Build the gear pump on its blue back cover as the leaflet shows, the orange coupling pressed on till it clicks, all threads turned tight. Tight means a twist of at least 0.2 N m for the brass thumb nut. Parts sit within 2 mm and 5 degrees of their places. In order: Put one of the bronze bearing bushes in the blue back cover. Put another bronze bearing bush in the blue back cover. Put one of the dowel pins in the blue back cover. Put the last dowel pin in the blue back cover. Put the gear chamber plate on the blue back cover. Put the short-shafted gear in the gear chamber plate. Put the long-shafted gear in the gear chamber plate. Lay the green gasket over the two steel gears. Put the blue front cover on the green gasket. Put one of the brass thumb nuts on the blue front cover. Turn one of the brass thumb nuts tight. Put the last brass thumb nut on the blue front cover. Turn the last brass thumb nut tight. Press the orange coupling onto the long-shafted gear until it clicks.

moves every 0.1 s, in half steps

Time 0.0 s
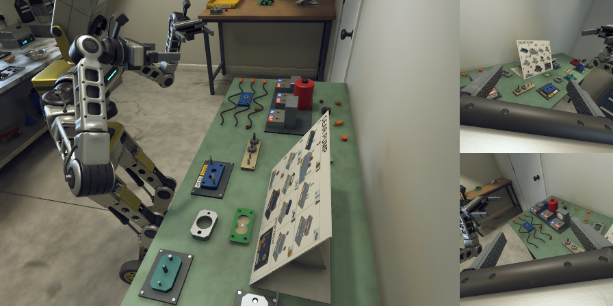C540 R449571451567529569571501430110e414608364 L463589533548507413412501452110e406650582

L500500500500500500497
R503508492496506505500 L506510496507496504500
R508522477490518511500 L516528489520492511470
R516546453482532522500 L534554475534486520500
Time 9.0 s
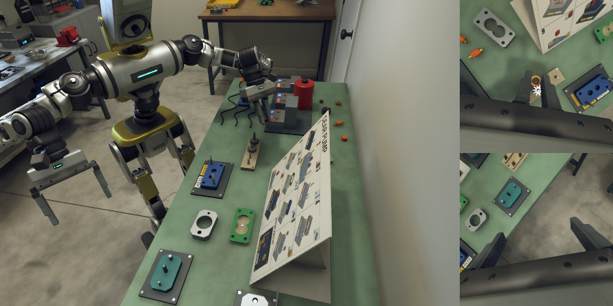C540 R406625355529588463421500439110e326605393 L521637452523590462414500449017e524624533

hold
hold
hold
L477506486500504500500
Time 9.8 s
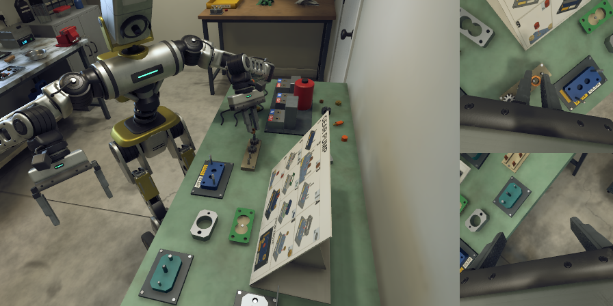C540 R407625354529588463421500439110e327606393 L510640445519590461410500456017e524625523

L394526433500534500500
L394526433500534500500
L396528434499534502500
L404534439499530502500
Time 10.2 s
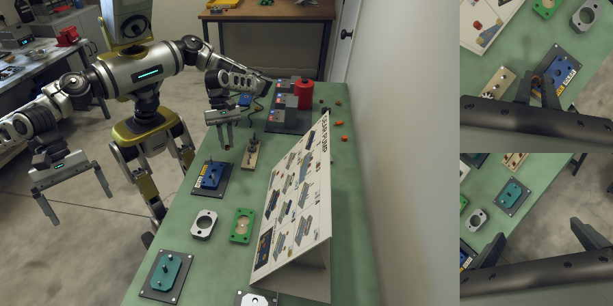C540 R407625354529588463421500439110e327606393 L485647429508590457402500482017e518630504

L418544448500524500500
L446556467498516499500
L473566485
L493564496499502502500
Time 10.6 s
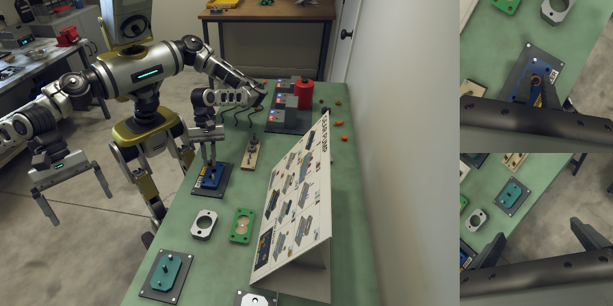C540 R407625354529588463421500439110e327606393 L473658421503590456400501495017e513635498

L500554500
L502532501
hold
hold
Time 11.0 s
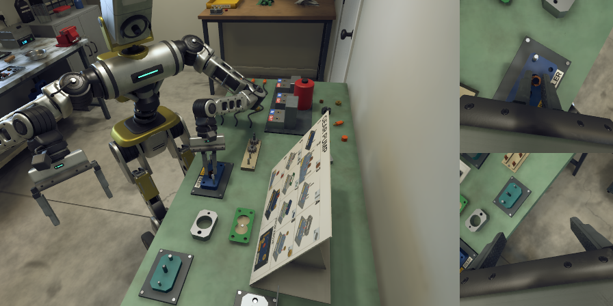C540 R407625354529588463421500439110e327606393 L473666421502590456400500495017e512638501

hold
L500500500
hold
L500504500
L500508500
L501510498
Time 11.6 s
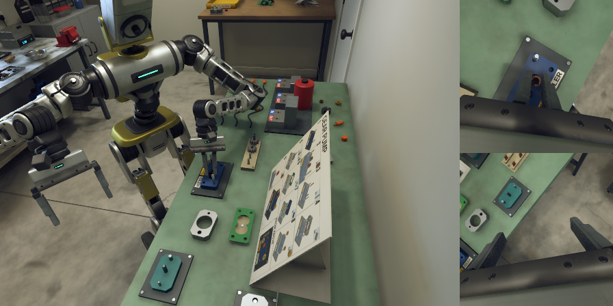C540 R407625354529588463421500439110e327606393 L473667421502590456400500495017e512639501

L501510498
L500510500
L499510502
L500508500
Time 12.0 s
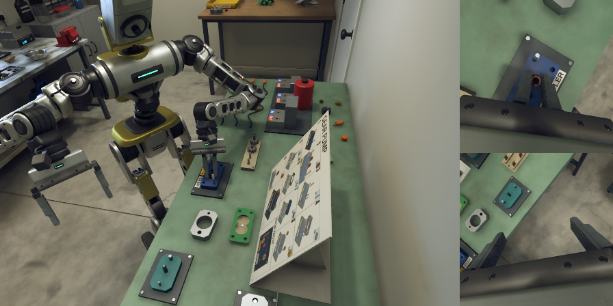C540 R407625354529588463421500439110e327606393 L473669421502590456400500495017e512640501

hold
L500500500
hold
L500500500500500500510
L500500500500500500507
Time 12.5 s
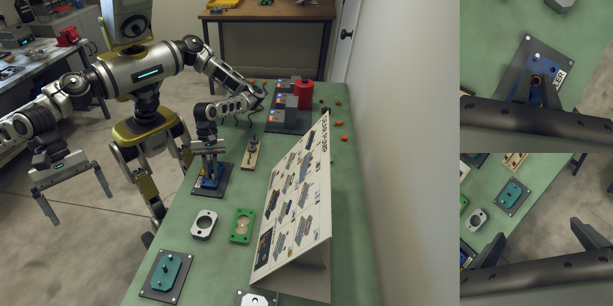C540 R407625354529588463421500439110e327606393 L473669421502590456400500495025e511640501

hold
hold
L500494500
L500472500
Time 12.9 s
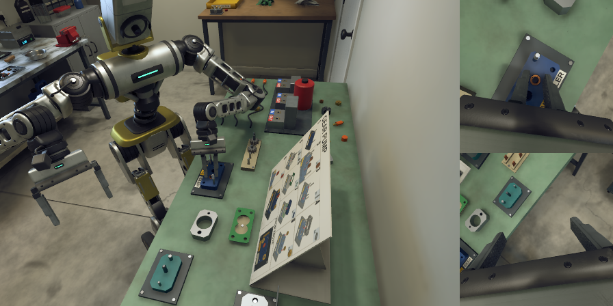C540 R407625354529588463421500439110e327606393 L473669421502590456400500495024e511640501

L502442501
L508410503
L521390507500498500500
L548392520
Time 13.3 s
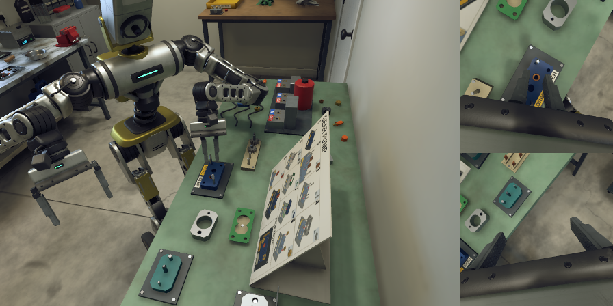C540 R407625354529588463421500439110e327606393 L475651422503590456400500494024e514632497

L575406533500496500500
L594428546500496500500e543450561
L604446554500496500503
L610460562500494500500
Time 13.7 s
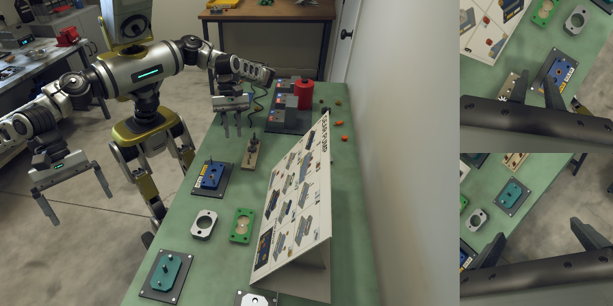C540 R407625354529588463421500439110e327606393 L496634432504590456400500491027e523622509

L611470566500494500500
L609476570500494500500
L608482574501494498500
L604486579501494498500
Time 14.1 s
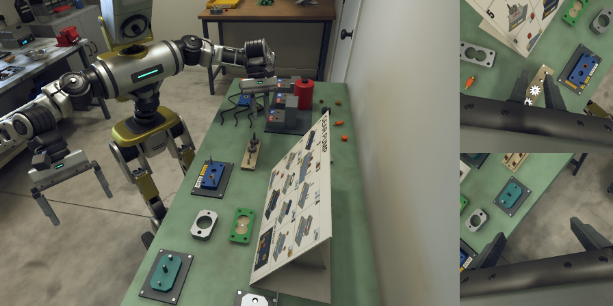C540 R407625354529588463421500439110e327606393 L517629446506590456401500487027e526617530

L604490581502492501503
L602492585500492500500
L602494587500492500500
L599498590500492500500
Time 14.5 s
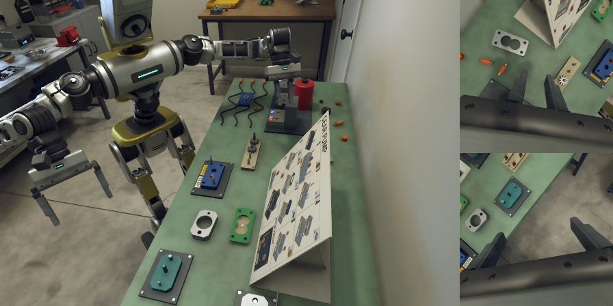C540 R407625355529588463421500439110e327606393 L541627466508590456402500481030e523612550

L596500591500494500503
L593502594501494498500
L590504595501492498500
L587506599500492500500
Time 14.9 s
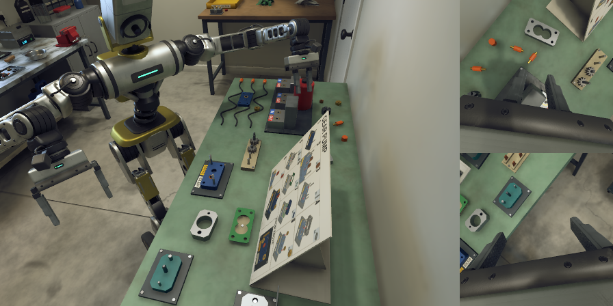C540 R407625354529588463421500439110e327606393 L558628483510590457403500477033e518604565

L584510602500492500500
L582514603503494499500
L579518604503494499500
L576524607500494500500
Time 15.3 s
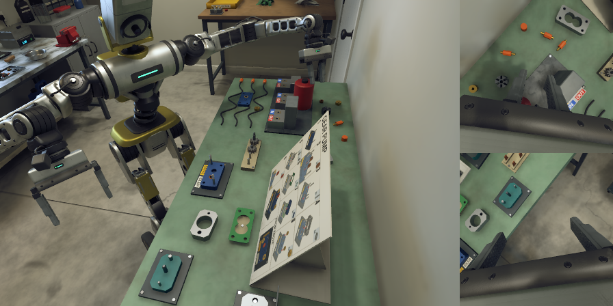C540 R407625354529588463421500439110e327606393 L578631508512590458404500472033e514598571

L571528610500494500500
L565538608501494498500
L558550606503494499500
L549566601502494501500
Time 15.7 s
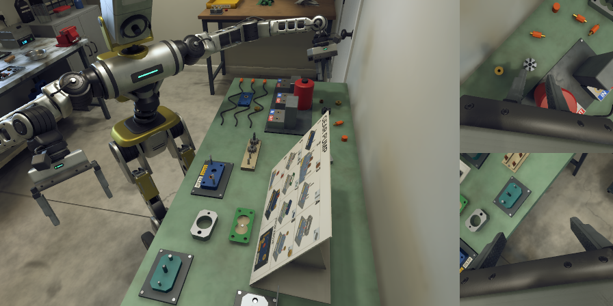C540 R407625354529588463421500439110e327606393 L591640531514590458405500468033e513598571

L540582589500494500500
L528600568
L516608547503496499500
L506594525
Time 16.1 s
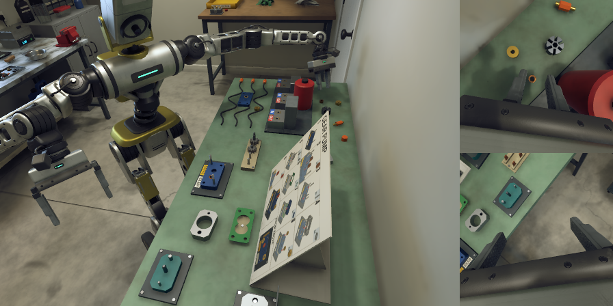C540 R407625354529588463421500439110e327606393 L596660545516590459406500465033e516604568

L503568509
L502536501
hold
L500500500
hold
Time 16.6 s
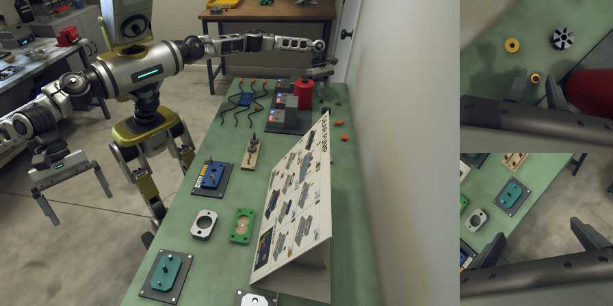C540 R407625354529588463421500439110e327606393 L596667545516590459407500465033e516608566

L500502500
L499514497
L497528495
L497534495
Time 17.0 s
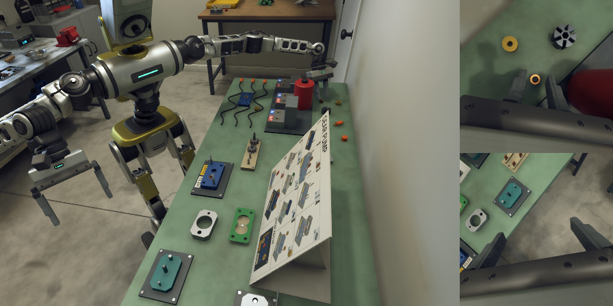C540 R407625354529588463421500439110e327606393 L596671544516590459406500465033e516609566

L501530498
L500518500
hold
hold
L500500500
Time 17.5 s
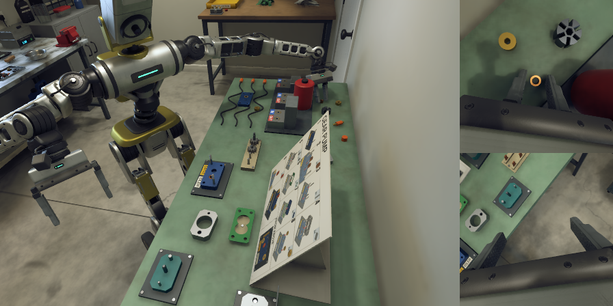C540 R407625354529588463421500439110e327606393 L596674544516590459407500464033e517611565

L500500500500500500477
hold
L500500500
hold
L500496500
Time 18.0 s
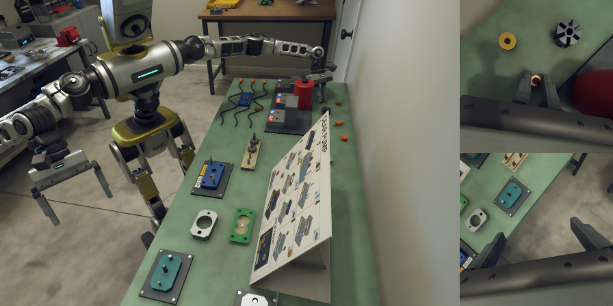C540 R407625354529588463421500439110e327606393 L596674544516590459407500464017e517611565

L500472500
L499442497
L497408489
L494388475
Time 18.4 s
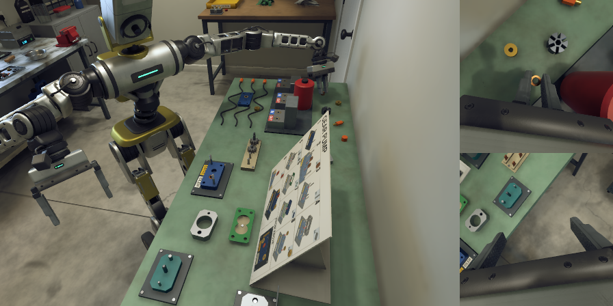C540 R407625355529588463421500439110e327606393 L596660543516590460407501464017e515605568

L484384454
L475392437
L464408418
L453424406
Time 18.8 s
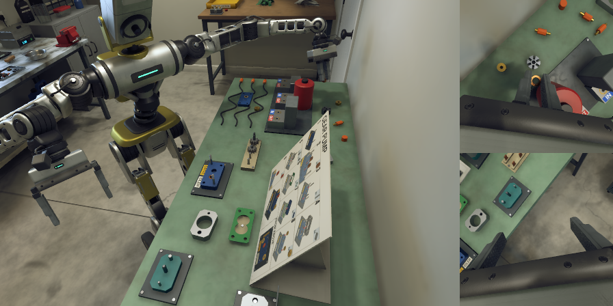C540 R407625354529588463421500439110e327606393 L590639528516590460407501464017e513597572

L443442399
L436454394
L430464394
L423472394
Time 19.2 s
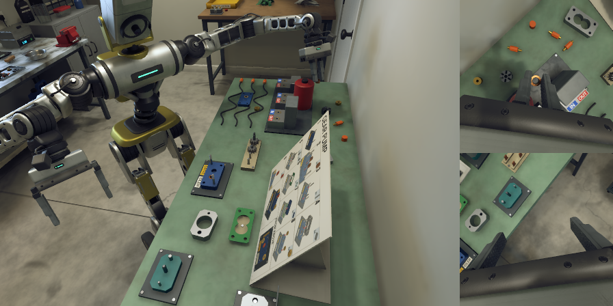C540 R407625354529588463421500439110e327606393 L576629506516590460407501464017e512595573

L418480397
L416486398
L413490401e528544461
L410490403e529548451
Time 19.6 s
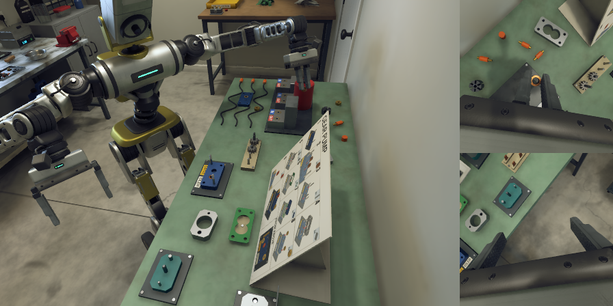C540 R407625354529588463421500439110e327606393 L560626487516590460407501464017e516602568

L406494408499500502500e531548439
L406498410e532544430
L403502411e530538422
L400504414e527538408
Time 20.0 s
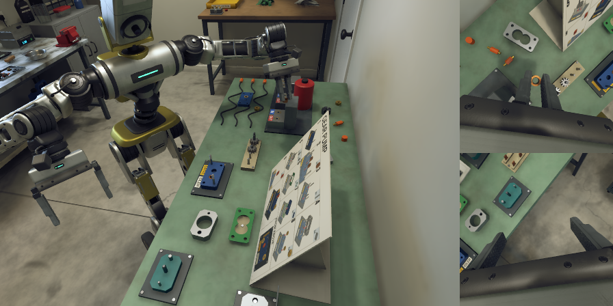C540 R407626355529588463421500439110e327606393 L540626468516590459407501464017e523611553

L397506417
L396510421
L394512425e513506405
L392516426e509488408
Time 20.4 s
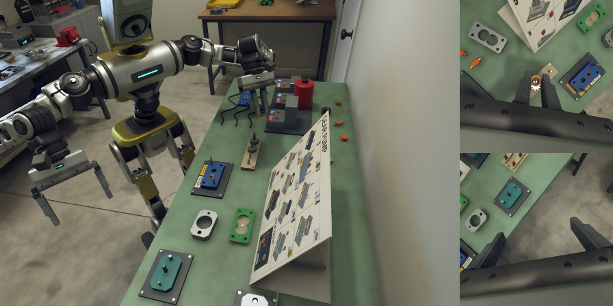C540 R407626354529588463421500439110e327606393 L515628449516590459407501464017e526616532

L391520430e503488404
L389528434e496486404
L389538440e486496403
L391546447e478500406
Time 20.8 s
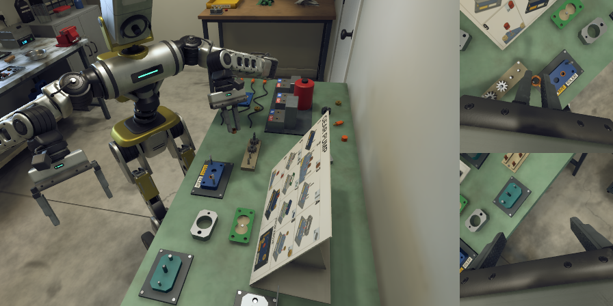C540 R407625354529588463421500439110e327606393 L491635435516590459407501464017e526614511

L399564454e473510417
L415582463e470528437
L442602479e474550470
L470610490e481558500
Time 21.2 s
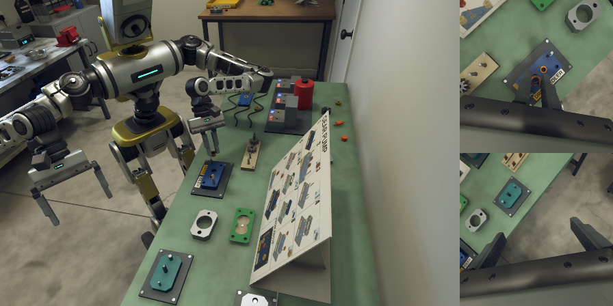C540 R407625354529588463421500439110e327606393 L475653429516590459407500464017e520620497

L488596498e487548513
L496568501
L500536500
hold
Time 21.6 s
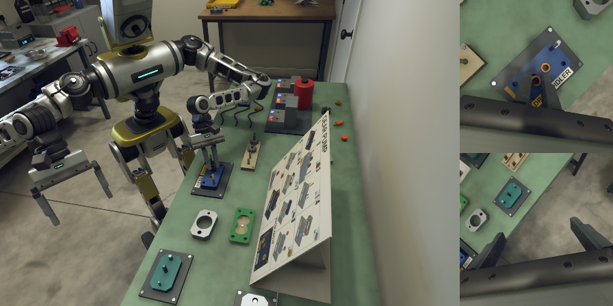C540 R407625354529588463421500439110e327606393 L474666428516590459407500464017e518627500

L502500501
hold
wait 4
L503498499
hold
